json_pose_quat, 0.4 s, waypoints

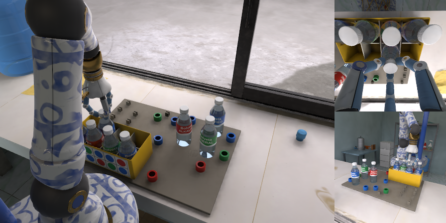R 342 264 176, 1 0 -100, 23 97 0, 24, tips 0 -20 146, 18 11 146, -17 9 146. Base. Camera -18 -388 748, 56 54 -63, 67 -74 -3
{"arm": {"position": [0.342, 0.264, 0.176], "rotation": [0.005, 0.118, 0.993, -0.001], "gripper": 0.024, "thumb": [0.000, -0.020, 0.146], "index": [0.018, 0.011, 0.146], "middle": [-0.017, 0.009, 0.146]}, "base": [0.000, 0.000, 0.000]}

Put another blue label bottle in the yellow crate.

{"arm": {"position": [0.342, 0.265, 0.175], "rotation": [0.005, 0.118, 0.993, 0.000], "gripper": 0.027, "thumb": [0.000, -0.021, 0.146], "index": [0.019, 0.012, 0.146], "middle": [-0.018, 0.011, 0.147]}}
